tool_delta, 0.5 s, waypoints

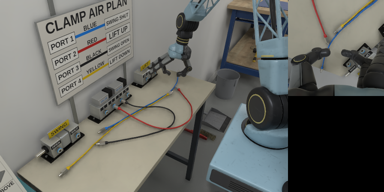R 154 643 1083, -17 98 -7, -98 -17 -4, 30, tips 0 -28 158, 30 124 157, 0 25 160, -30 125 157. Camera 726, 0 58 81, 100 0 0

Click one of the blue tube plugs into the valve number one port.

R477474506514487573499t500499500i500499501m500500500r500499501
